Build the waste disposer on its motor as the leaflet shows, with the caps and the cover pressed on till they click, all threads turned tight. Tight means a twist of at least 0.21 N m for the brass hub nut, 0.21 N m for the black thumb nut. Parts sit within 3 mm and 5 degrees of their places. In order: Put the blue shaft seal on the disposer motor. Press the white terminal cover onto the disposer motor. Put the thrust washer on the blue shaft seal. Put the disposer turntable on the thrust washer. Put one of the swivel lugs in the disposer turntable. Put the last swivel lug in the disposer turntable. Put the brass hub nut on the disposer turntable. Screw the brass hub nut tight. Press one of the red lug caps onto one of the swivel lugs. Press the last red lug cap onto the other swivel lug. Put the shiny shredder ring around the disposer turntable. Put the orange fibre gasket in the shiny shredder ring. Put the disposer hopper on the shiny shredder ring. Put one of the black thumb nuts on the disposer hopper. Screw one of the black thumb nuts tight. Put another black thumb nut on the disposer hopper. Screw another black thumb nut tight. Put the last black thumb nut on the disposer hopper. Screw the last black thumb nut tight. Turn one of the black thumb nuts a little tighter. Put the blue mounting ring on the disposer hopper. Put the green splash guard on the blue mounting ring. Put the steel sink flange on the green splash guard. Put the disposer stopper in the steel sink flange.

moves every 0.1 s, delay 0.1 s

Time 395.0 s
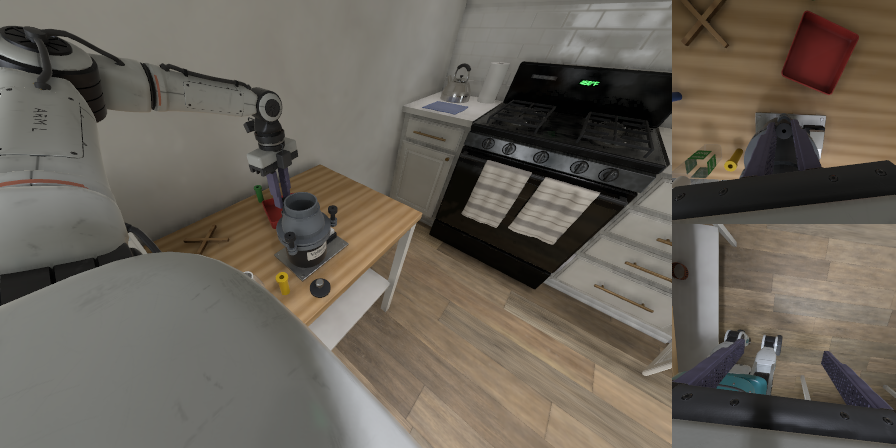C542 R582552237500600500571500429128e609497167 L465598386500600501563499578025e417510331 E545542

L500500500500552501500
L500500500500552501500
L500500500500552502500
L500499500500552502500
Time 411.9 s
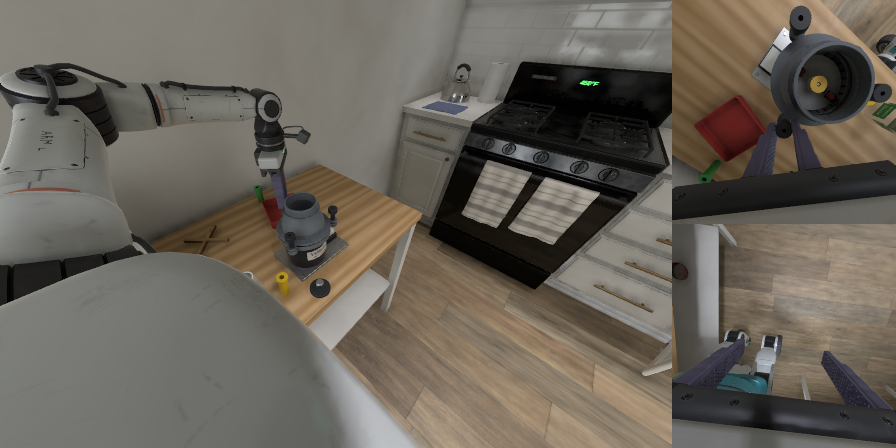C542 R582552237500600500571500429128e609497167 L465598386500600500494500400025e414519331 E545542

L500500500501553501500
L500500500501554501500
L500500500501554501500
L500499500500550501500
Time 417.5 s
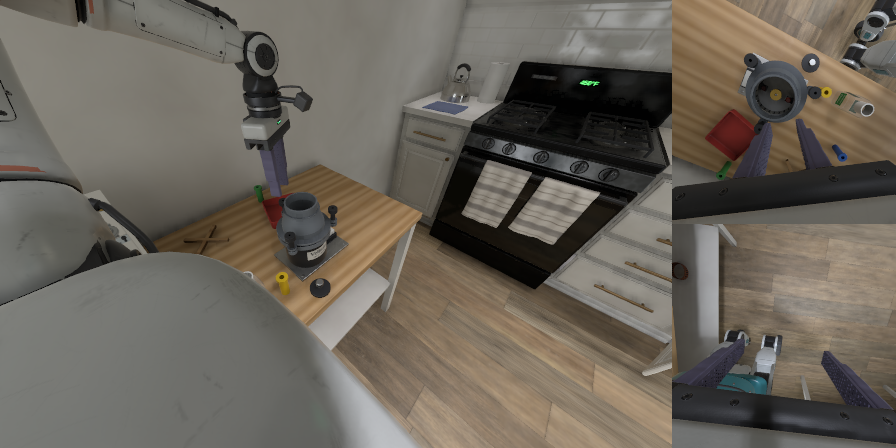C542 R582552237500600500571500429128e609497167 L470574368499600500489500401040e422484315 E545542

L505499482499466499500e493500494
L505499482500466500500e493501495
L506499482500467500500e494501495
L506500482499467499500e494501496
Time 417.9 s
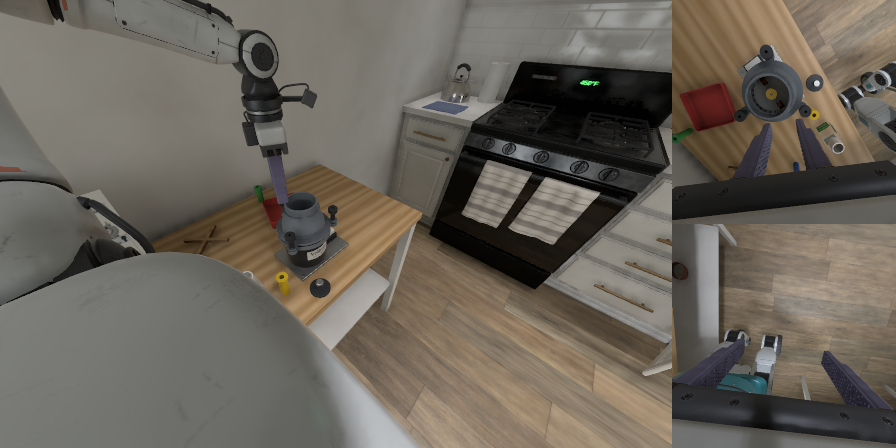C542 R582552237500600500571500429128e609497167 L472574360500600500540500409040e418484312 E545542

L505500482499466499500e493502496
L504502483500468500500e496500496
L504507485500471500500e497502499
L503519489499479500500e497508506
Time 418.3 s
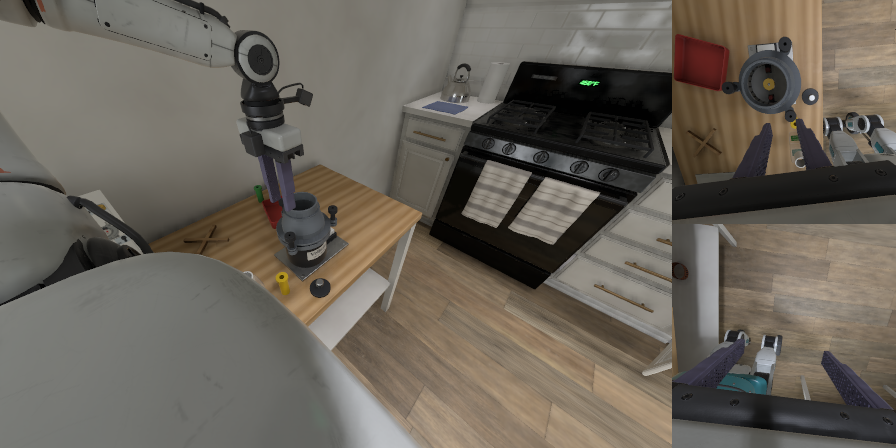C542 R582552237500600500571500429128e609497167 L474574352500600500579500439040e416484310 E545542

L502531493499489500500e500510512
L501534498500495500500e503509513
L500530500e504508511
L500521500e503506508
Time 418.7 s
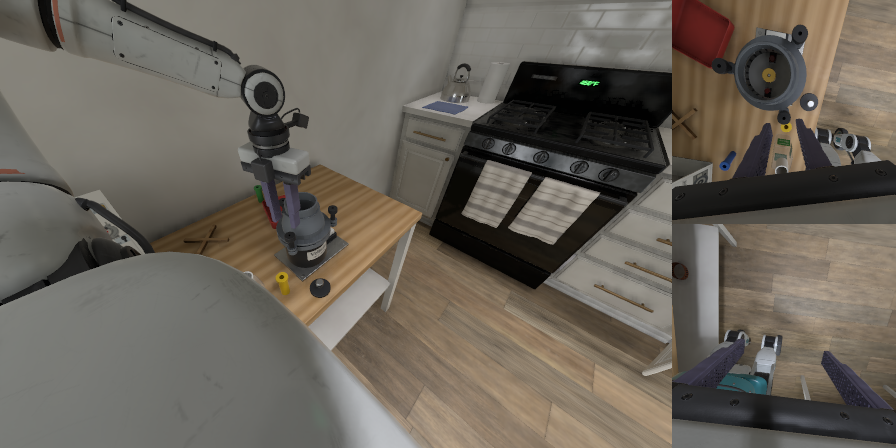C542 R582552237500600500571500429128e609497167 L475586349500600500591500458040e416487314 E545542

L500512499e501503505
L500505500e500501502
hold
hold
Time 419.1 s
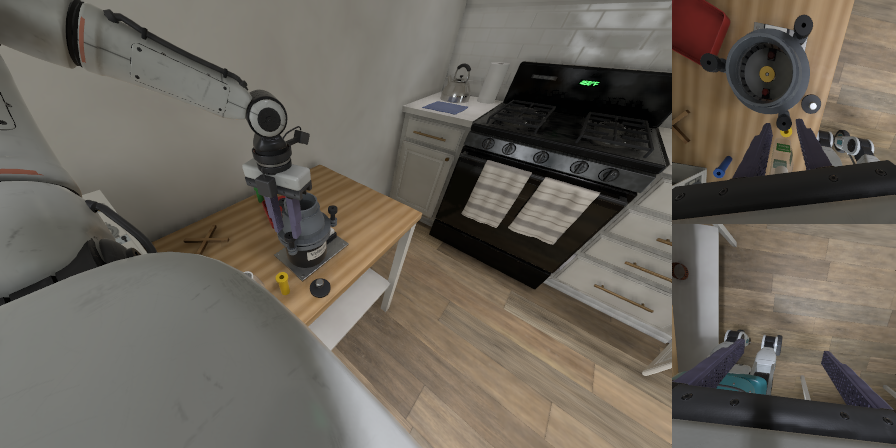C542 R582552237500600500571500429128e609497167 L475592349500600500591500458040e417489317 E545542

hold
L500500500500500500497
L501502501
L501505501
L501508501
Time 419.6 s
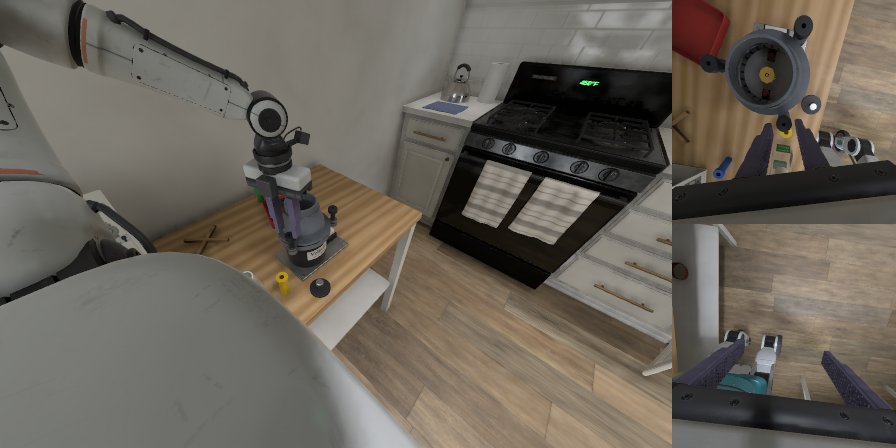C542 R582552237500600500571500429128e609497167 L475593349500600500591500458037e417489317 E545542

L500510500
L500511500
L500509500
L500506500
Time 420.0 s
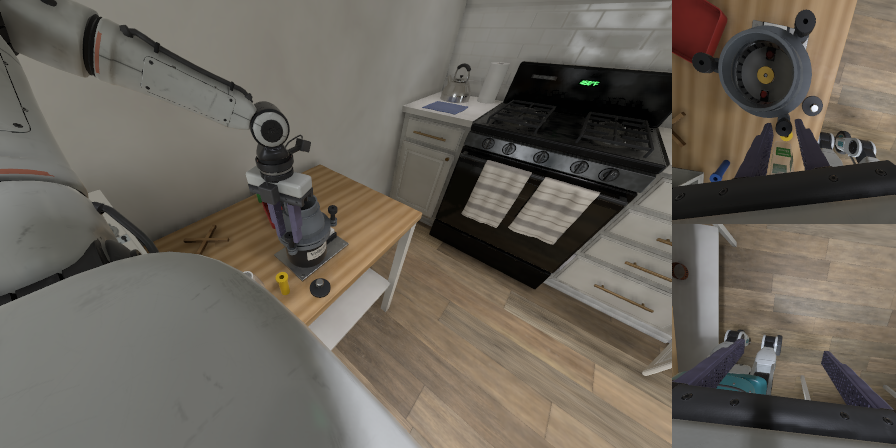C542 R582552237500600500571500429128e609497167 L475597349500600500591500458037e418491319 E545542

L501503500
L500501500
hold
hold
L500500500500500500463
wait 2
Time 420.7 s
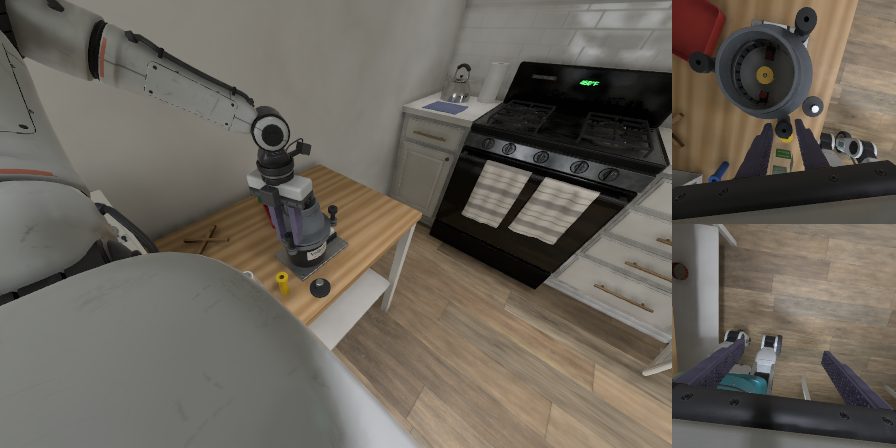C542 R582552237500600500571500429128e609497167 L475598349500600500591500458037e418492320 E545542

hold
hold
hold
L500500500500503500500
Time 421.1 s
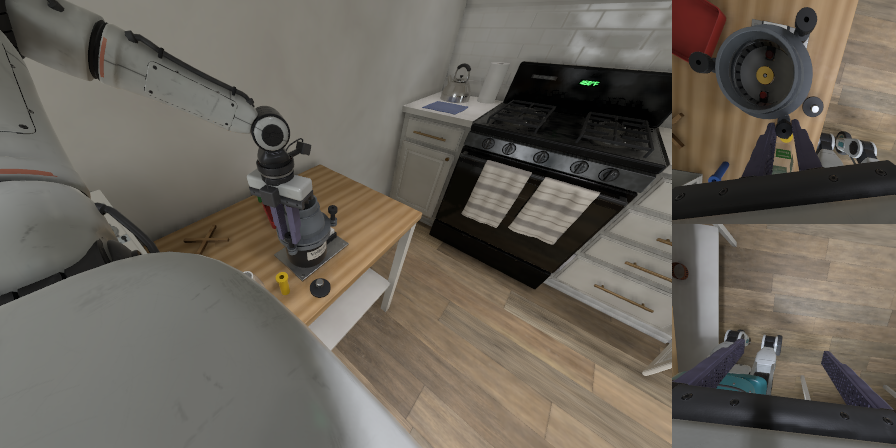C542 R582552237500600500571500429128e609497167 L475598349500600500591500458026e418492320 E545542

L500500500500519500500e496504501
L500500500500537500500
L500500500500545500500
L500500500500545500500e491514502
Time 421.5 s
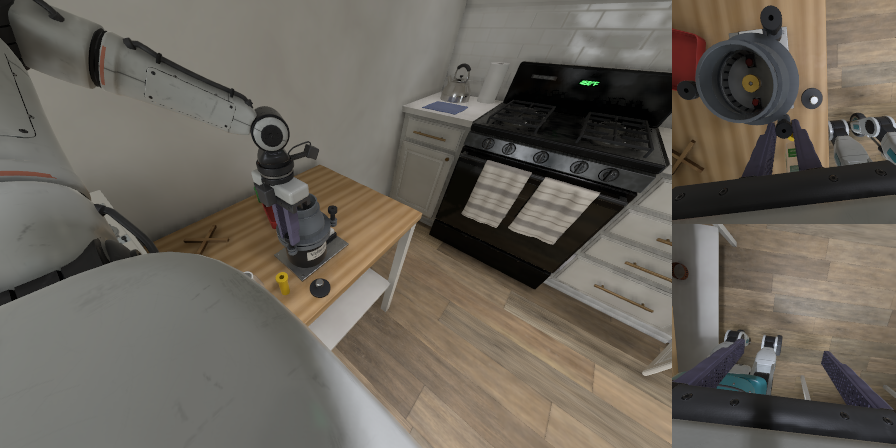C542 R582552237500600500571500429128e609497167 L475598349500600500568500427026e416494321 E545542

L500500500500545500500
L500500500500546500500
L500500500500546500500e494512503
L500500500501544500500
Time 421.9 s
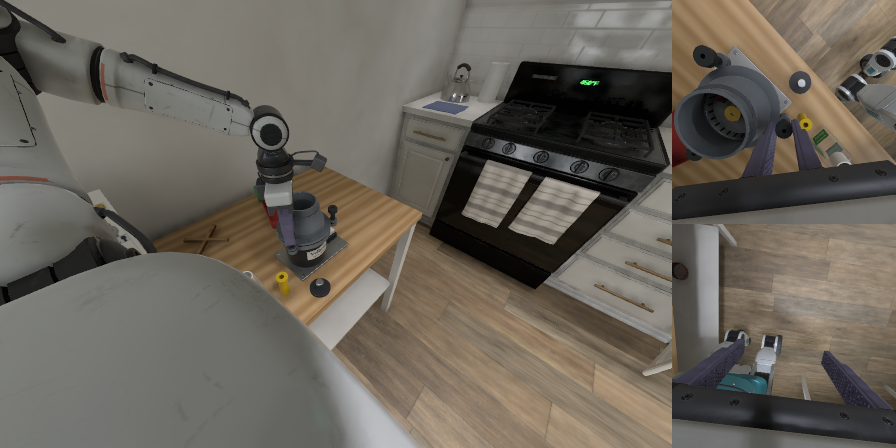C542 R582552237500600500571500429128e609497167 L475598349500600500507500400026e412500322 E545542

L500500500501528500500
L500500500500510500500
hold
hold
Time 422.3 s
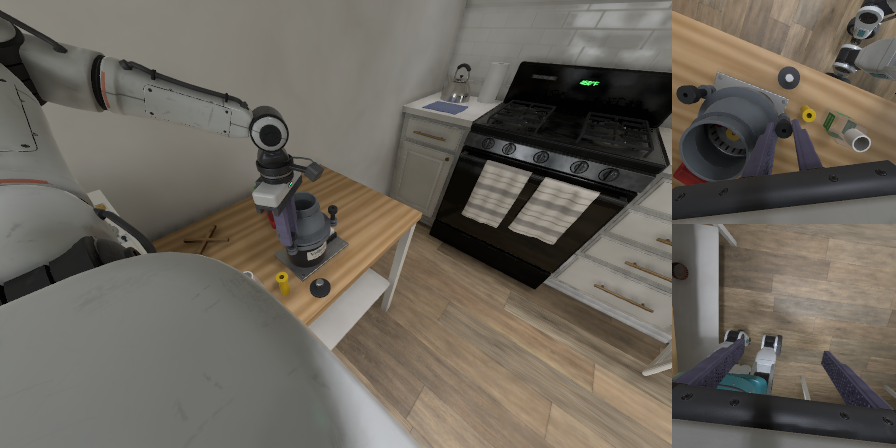C542 R582552237500600500571500429128e609497167 L475598349500600500475500403026e411503322 E545542

L500500500500515500500
L500500500500527500500
L500500500500520500500
hold
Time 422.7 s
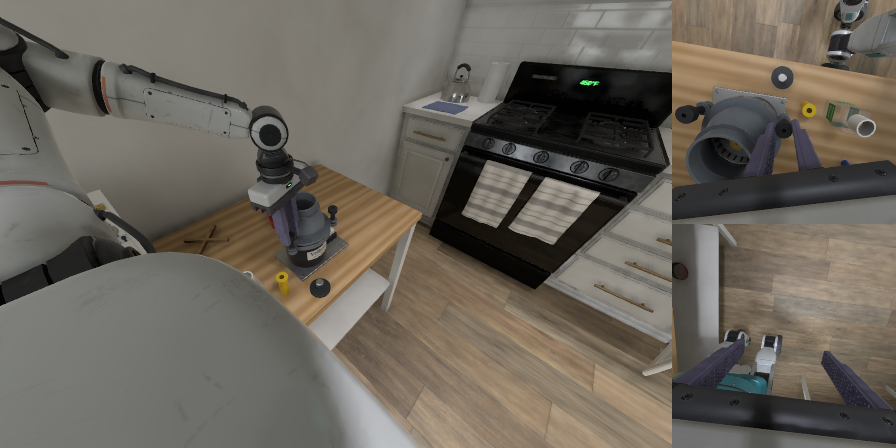C542 R582552237500600500571500429128e609497167 L475598349500600500452500412025e410505322 E545542

hold
L500500500500515500500e500500500
L500500500501527500500
L500500500501521500500
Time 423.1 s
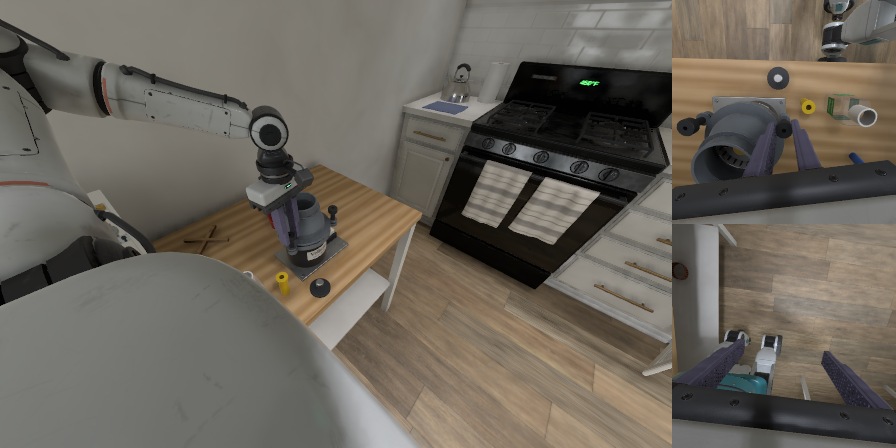C542 R582552237500600500571500429128e609497167 L475598349500600500439500421025e410506322 E545542

hold
L501500500500504500500
hold
hold
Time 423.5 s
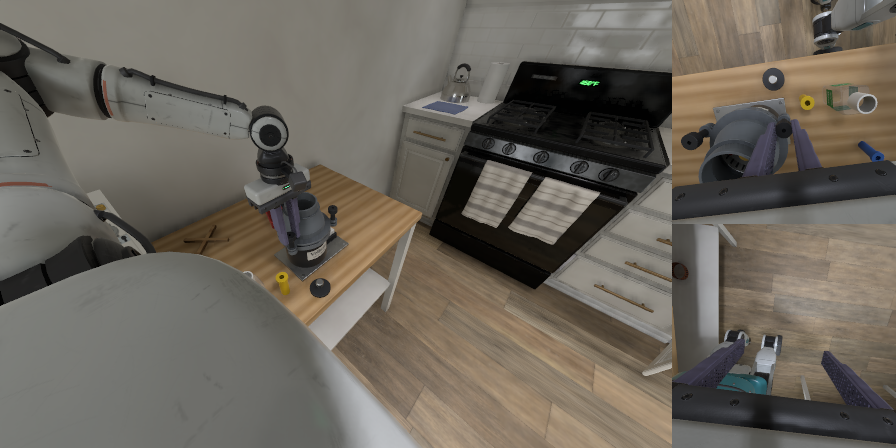C542 R582552237500600500571500429128e609497167 L475598349500600500431500428025e409507323 E545542

L500500500500502500510
hold
hold
hold
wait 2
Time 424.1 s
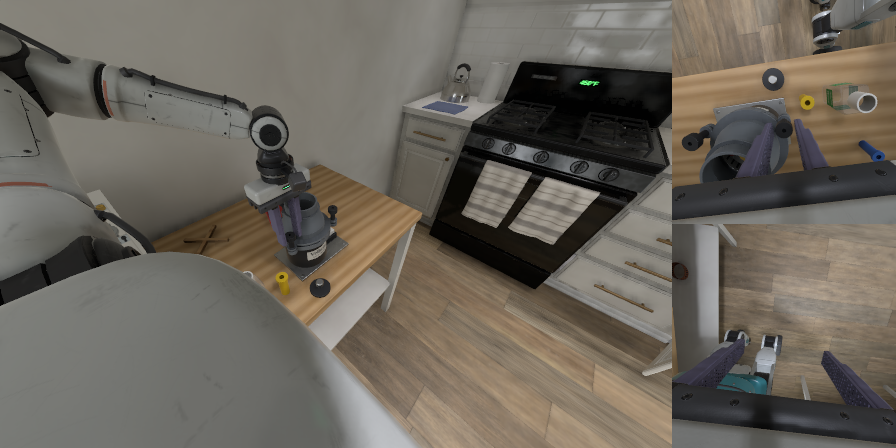C542 R582552237500600500571500429128e609497167 L475598350500600500430500429035e409507323 E545542

L500499500
L500495500
L500488500
L500475500
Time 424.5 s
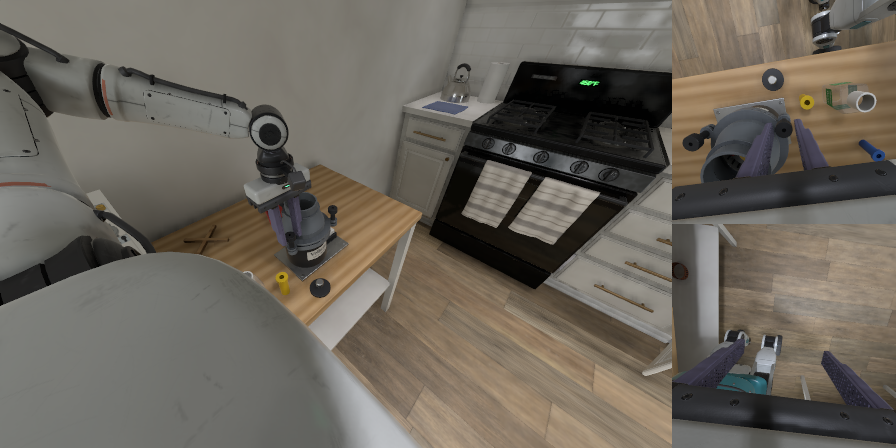C542 R582552237500600500571500429128e609497167 L475597349500600500429500429035e409507322 E545542

L499463500
L495458500
L488461501e493486483
L473474503e485491477
